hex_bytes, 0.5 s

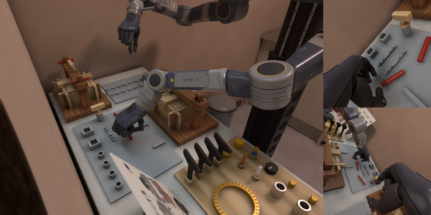R -122 309 835, -5 98 -20, -21 -21 -96, 21, tips 15 22 124, 15 72 125, 6 43 74, -10 40 66, -22 39 60. L -117 512 534, 0 100 0, 96 0 29, 16, tips 17 -24 106, 17 -67 107, 6 -44 74, -10 -40 66, -21 -39 59. Base. Camera 549, 0 59 81, 100 0 0

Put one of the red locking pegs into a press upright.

800800800800800800C858008008008008008008008008008008008008008008007FE7FE813800800800DC17FD7E98088027FC8098008008008017F37FA800800800800800800
